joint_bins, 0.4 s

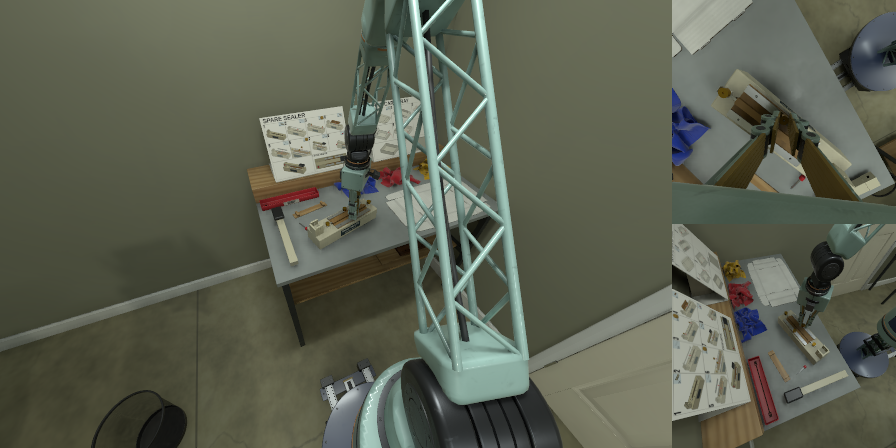R joints 14 42 112 -1 26 119, 726 -172 100, 0 -1 -100, -74 67 -1, 18. Torso joints 161. Camera 55 180 792, 65 -26 -71, -37 -93 0

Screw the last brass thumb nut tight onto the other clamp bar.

128 128 128 127 128 129 47 128
